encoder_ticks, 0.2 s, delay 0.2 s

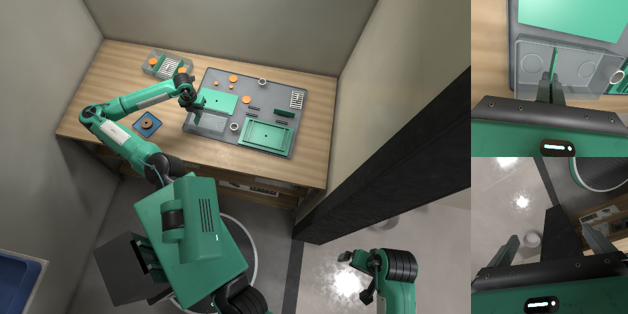R joints 139 66 -115 120 -64 99 -161, 433 -335 1092, 0 0 -100, -53 85 0, 110. L joints 113 116 -111 126 -90 87 55, 316 529 869, 11 -16 -98, 67 -71 19, 2. Torso joints 549. Base. Camera 111 -166 2014, 19 34 -92, 85 -52 -1
3627,2804,739,3417,1322,3170,221,110,3334,3366,781,3482,1019,3041,2674,2,549,0,0,2048

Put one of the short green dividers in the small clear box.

3628,2804,739,3417,1322,3170,221,110,3315,3338,783,3498,980,3061,2694,0,549,0,0,2048
